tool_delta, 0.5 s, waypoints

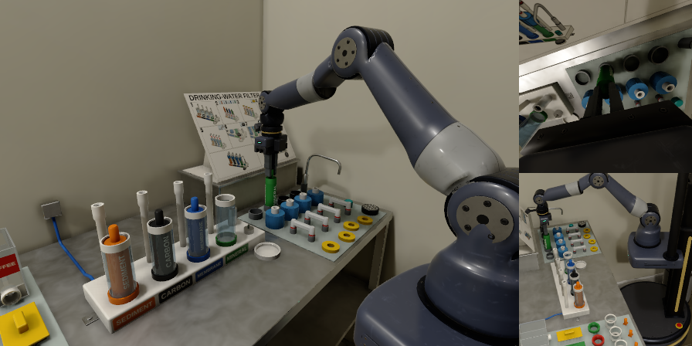R 40 282 888, 0 100 0, 67 0 74, 15. Base. Camera 418, 0 31 95, 100 -1 0

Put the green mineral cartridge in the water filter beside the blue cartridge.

R495485442500500500485 B500500500
